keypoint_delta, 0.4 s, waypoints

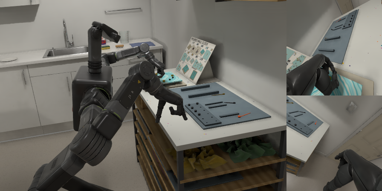R 77 459 940, 0 100 1, 100 0 9, 65, tips 15 -9 124, 15 99 126, 7 44 74, -10 40 66, -21 39 60. L 64 565 1800, 0 100 -1, -87 1 50, 1, tips 17 -35 106, 19 -57 107, 6 -45 63, -10 -43 56, -22 -42 50. Base. Camera 645, -3 36 93, 100 7 0

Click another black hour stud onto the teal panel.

R500500500504500501495500500t500500500i500504499m500500499r500500499l500500500 L490526546503499498497499505t501494497i501507497m500501500r500500500l501500501 B500499500
